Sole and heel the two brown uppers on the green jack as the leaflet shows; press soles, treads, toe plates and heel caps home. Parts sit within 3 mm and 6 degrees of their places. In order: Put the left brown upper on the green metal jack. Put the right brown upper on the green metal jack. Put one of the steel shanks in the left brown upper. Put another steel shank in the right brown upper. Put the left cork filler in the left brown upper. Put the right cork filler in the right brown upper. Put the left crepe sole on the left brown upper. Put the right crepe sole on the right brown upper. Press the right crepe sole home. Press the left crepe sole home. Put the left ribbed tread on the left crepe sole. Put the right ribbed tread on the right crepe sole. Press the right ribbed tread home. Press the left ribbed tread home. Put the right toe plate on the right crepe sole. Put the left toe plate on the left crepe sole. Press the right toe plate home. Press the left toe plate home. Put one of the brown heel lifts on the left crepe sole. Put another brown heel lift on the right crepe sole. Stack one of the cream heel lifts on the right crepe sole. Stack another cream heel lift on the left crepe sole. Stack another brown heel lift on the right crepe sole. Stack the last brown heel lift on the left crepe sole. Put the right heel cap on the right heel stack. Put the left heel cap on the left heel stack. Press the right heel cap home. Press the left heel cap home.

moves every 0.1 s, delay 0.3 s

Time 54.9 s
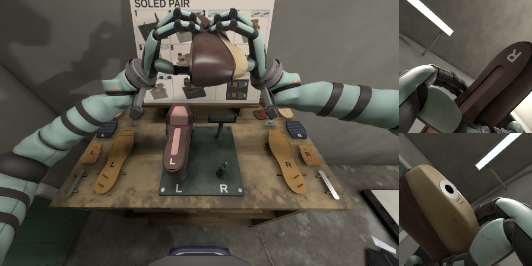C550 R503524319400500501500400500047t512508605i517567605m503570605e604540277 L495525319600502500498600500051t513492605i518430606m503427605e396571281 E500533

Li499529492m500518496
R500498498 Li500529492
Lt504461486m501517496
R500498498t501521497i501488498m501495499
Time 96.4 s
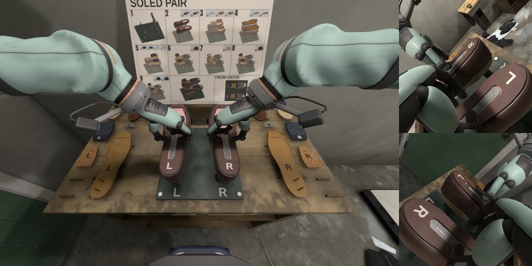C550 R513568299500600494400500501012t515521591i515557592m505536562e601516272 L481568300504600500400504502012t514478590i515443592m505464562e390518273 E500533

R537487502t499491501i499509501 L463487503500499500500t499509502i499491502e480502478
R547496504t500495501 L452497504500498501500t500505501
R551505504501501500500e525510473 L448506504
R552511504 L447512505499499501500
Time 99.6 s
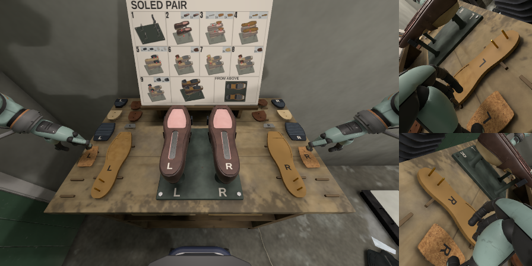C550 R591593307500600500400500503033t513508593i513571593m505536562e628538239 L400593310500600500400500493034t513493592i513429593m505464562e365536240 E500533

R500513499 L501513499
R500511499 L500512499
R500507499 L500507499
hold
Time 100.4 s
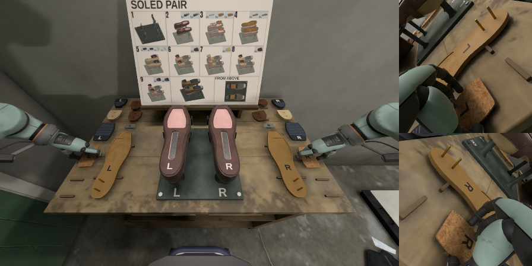C550 R591606307500600500400500503033t513508593i513571593m505536562e628543240 L401606309500600500400500492034t513493592i513429593m505464562e365541242 E500533

Rt500505498
Rt500499500i500500501 Lt500501500i500500501
Rt500501501i500498500m500500498 Lt500499501i500502501m500500498
Rm500500497 Li500502500m500500497
Rt501505499i501495498 Lt501495499i501505498
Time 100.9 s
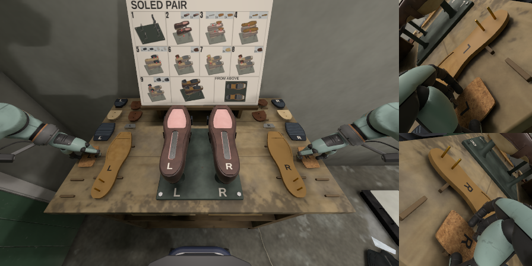C550 R591605307500600500400500503028t513512591i513568591m505536562e628543240 L401605310500600500400500492028t513488591i513432592m505464562e365541242 E500533

Ri501495499m500500497 Li501505498m500500497
Rt500505499m500500497 Lm500500497
Lt500495499
Rm500500497 Lm500500497
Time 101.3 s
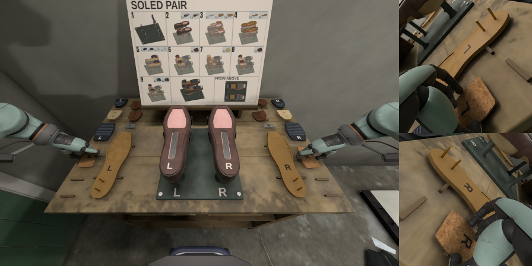C550 R591605307500600500400500503028t513511591i513568591m505536560e628543240 L401605310500600500400500492028t513488591i513432592m505463560e365541242 E500533

R500497499 L500496499
R500492499 L500492499
R500487499m500501498 L500488499m500499498
R500486499 L500485499
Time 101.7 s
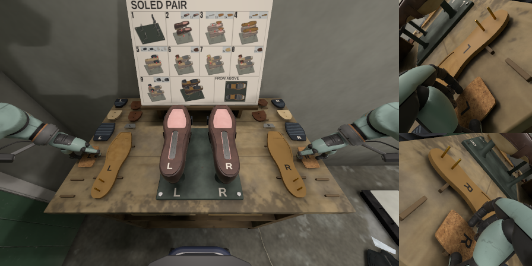C550 R591605307500600500400500503028t513512591i513568591m505537557e628543240 L401605310500600500400500492028t513488591i513432591m505463557e365541242 E500533

R496482499 L505481499
R489476501 L513476501
R478472503 L524471504
R466470506499501500500 L536470506499501499500
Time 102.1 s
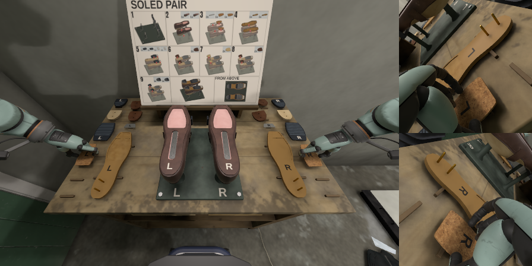C550 R591601307500600500400500503028t513512591i513568592m505537554e628542240 L401601310500600500400500492028t513488591i513432591m505463554e365539241 E500533

R458471508 L543472507
R455472509 L547474508
R454473508 L548474507499500500500e510505529
R453473507500501500500e486503532 L548474507e514503533
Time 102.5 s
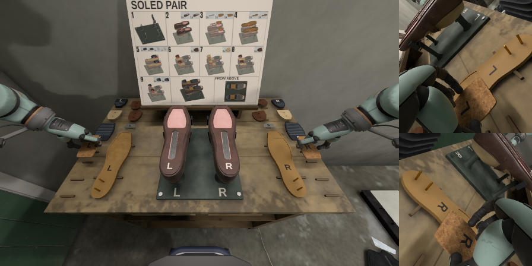C550 R581590309500600500400500503028t513512591i513568592m505538554e627540243 L411590311500600499400500493028t513488591i513432591m505462554e366538244 E500533

R454474508 L548474507
R453474508499501501500 L548475507500500499500
R452476508 L548477507
R452479508 L549479508499501499500
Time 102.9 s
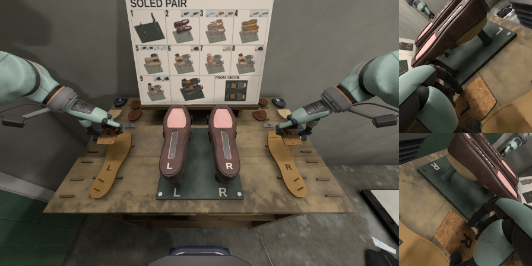C550 R561578313501600499400501504028t513512591i513568592m505538554e623542254 L432578314499600498400499493028t513488591i513432591m505462554e370540255 E500533

R451482508500501501500 L551481508
R449485507 L551484507
R451491507 L549489506
R455498506500501500500 L546497506500500499500
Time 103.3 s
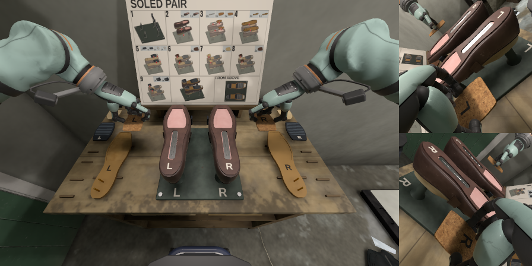C550 R540568317501600497400501505028t513512591i513568592m505538554e613542270 L453569318500600496400499494028t513488591i513432591m505462554e380540271 E500533

R467506504 L534505504e525502519
R483512502500500501500 L518512502
R495512500 L506512500
L501505499500500500500
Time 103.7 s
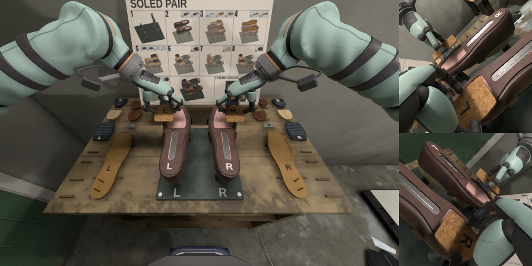C550 R519565321501600496400501506028t513512591i513568592m505538554e598541283 L475565321500600496400499494028t513488591i513432591m505462554e394539284 E500533

R500500498 L499500498
hold
hold
R501502499499501501500 L500503500501500499500
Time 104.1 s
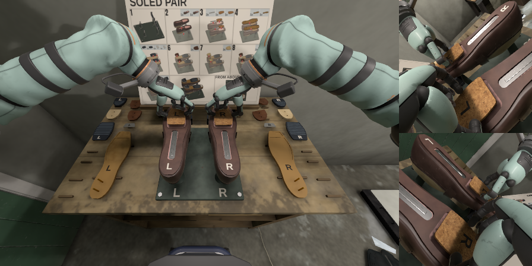C550 R514569321501600496400501506028t513512591i513568592m505538554e596543284 L480569322500600495400499494028t513488591i513432591m505462554e397540286 E500533

R501505499499501502500 L500506499
R501504499499501501500
L500500499
hold
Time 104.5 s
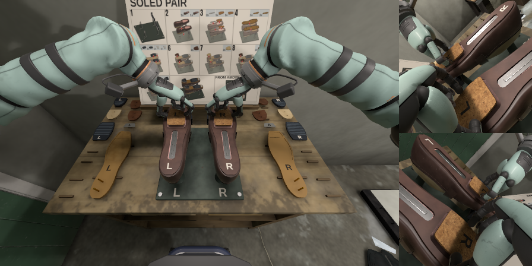C550 R514569321500600496400500507028t513512591i513568592m505538554e596544284 L480569322500600496400500494028t513488591i513432591m505462554e397541286 E500533

hold
Rt500503499i500496499 Lt500497499i501504499
Rt500501500i500499500 Lt500499500i500501500
Rt500499500i500501500 Lt500501500i500499500
Rt499498500 Lt499502500
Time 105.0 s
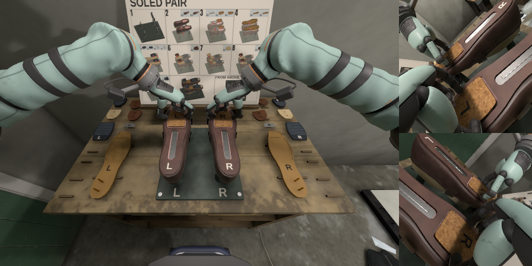C550 R514571321499600495400499508028t513512591i513568592m505538554e596545284 L480571322501600496400500494028t513488591i513432591m505462554e397542285 E500533

Rt499497500i500503501 Lt499503500i500497501
Rt500497501 Lt500503501
hold
hold
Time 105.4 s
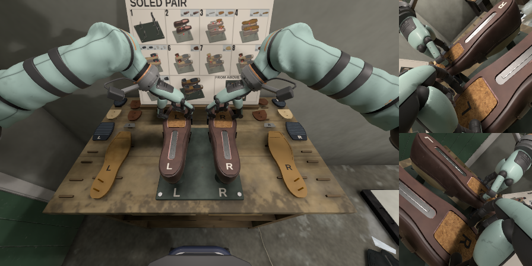C550 R514571321499600495400499508029t513511591i513568592m505538554e596545284 L480571322501600496400500494029t513489591i513432591m505462554e397542285 E500533

Rt500499501 Lt500501501
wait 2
Rt500499500 Lt500501500
R500498499 L499498499
R500493499e499495500 L499493499
R500488499 L500489499
R500491498m500499504 L500491498m500501504
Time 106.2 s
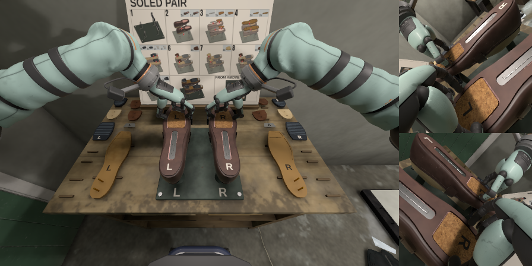C550 R514571321499600495400499508033t513508592i513571593m505538554e596545284 L480571322500600496400500494033t513491592i513429592m505462554e397542286 E500533

Rm500499506 Lm500501506
R500498499m500499506 L500498499m500501506
Rm500500505 Lm500500505
R500497499 L500497499
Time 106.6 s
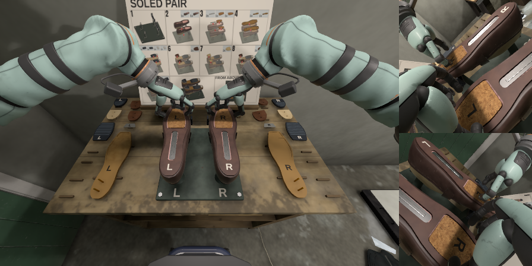C550 R514568321499600495400499508034t513508592i513571593m505537554e596543284 L480568322501600496400500494034t513492592i513429592m505463554e397540285 E500533

R503488498 L497488498
R509480496501499500500m500500501 L491480496m500500501
R524485492 L476485491501501500500
R539495487501498500500 L461496486501502500500
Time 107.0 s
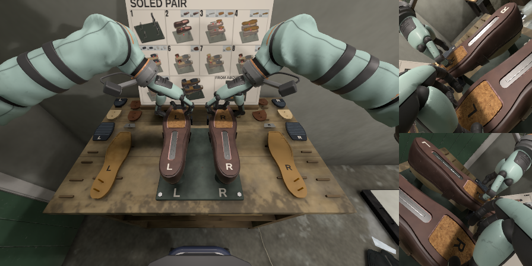C550 R514568321499600495400499508033t513508592i513571593m505536561e596542284 L480568322501600496400500494033t513492592i513429592m505464561e397540285 E500533

R547506485 L453508484501503500500
R549514485501498499500 L451515484
R549519485501498499500 L451519484500502501500
R548521484501498499500 L451521484500503501500
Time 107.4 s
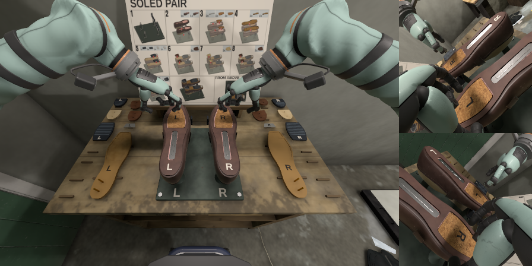C550 R524563318499600496400499506033t513508592i513571593m505536562e603540278 L469563319501600497400501496033t513492592i513429592m505464562e389538279 E500533

R548522484500498499500 L452521484500503501500
R547522484500498499500 L453522484500503501500
R543523485501498499500 L456523484
R538523487501498499500 L461522486500502500500
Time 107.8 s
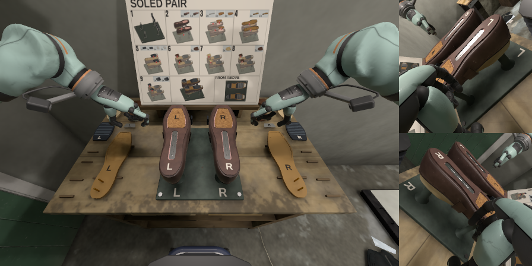C550 R545571312499600499400499503033t513508592i513571593m505536562e618542262 L448571312501600499400501499033t513492592i513429592m505464562e375541264 E500533

R527520491 L472519490
R515516495500499499500 L484516495500501501500
R506509498 L493510498
hold
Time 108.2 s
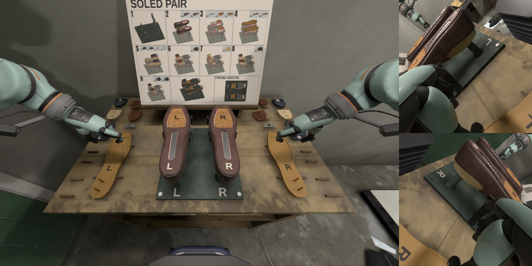C550 R564581306500600500400500501033t513508592i513571593m505536562e625541247 L429581307501600499400501503033t513492592i513429592m505464562e367539249 E500533

R500499498500500500500
hold
hold
hold
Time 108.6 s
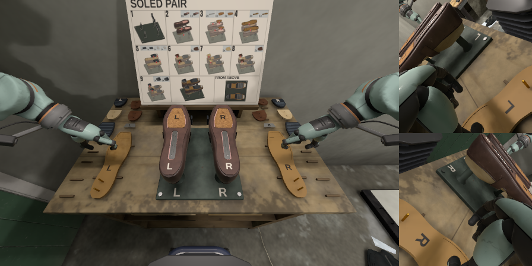C550 R568586305500600500400500500033t513508592i513571593m505536562e626541244 L425586305500600499400500504033t513492592i513429592m505464562e366539246 E500533

Lt500501503i500498504m500500504
Lt501506509i501492510m499496519
Lt501512511i503486511m498476537
Lt502516508i504487508m499456537
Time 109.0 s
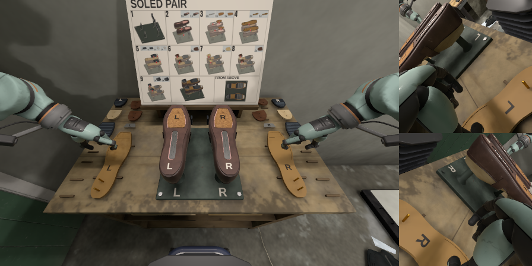C550 R568586305500600500400500500033t513508592i513571593m505536562e626540244 L425586305500600499400500504033t513492592i513429593m505464562e366539246 E500533

Lt500512503i504490502m499455524
Li502496500m499466508
Lt498503500m500482501
Lm500492500
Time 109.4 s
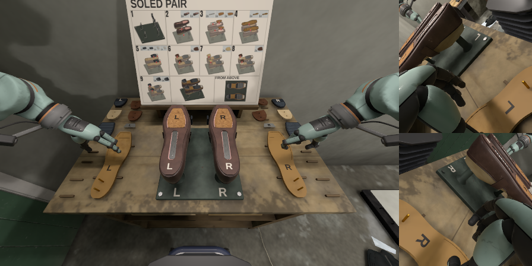C550 R568586305500600500400500500033t513508592i513571593m505536562e626540244 L425586305500600499400500504069t514506603i516413604m504436602e366539246 E500533

hold
hold
hold
Rt500500501i500501502m500500501
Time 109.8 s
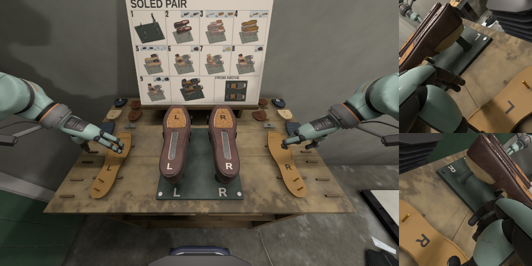C550 R568586305500600500400500500033t513508592i513571593m505536562e626540244 L425586305500600499400500504081t512511603i517411604m503411605e366539246 E500533

Rt501496507i500506508m499502513
Rt503490511i502513511m499512531
Rt502484510i504513509m498538540
Rt500486505i505509504m499550530
Rt499492501m499538513
Rt498496500i502503500m500523502
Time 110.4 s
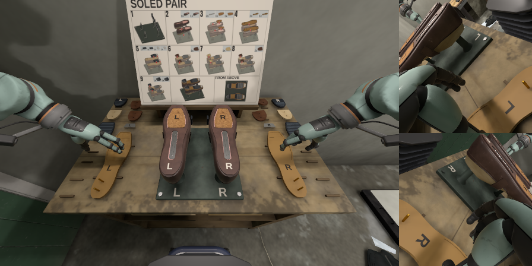C550 R568586305500600500400500500047t514501600i514581602m504540583e626540244 L425586305500600499400500504081t512511603i517411604m503411605e366539246 E500533

Rm500510500
Ri500502500
Rt500502500i500496501m500498499 Lt500499501i500504502m500501500
R500504499t500506501i500493501m500495499e499500503 L500504499t500495501i500507501m500505500e501500502
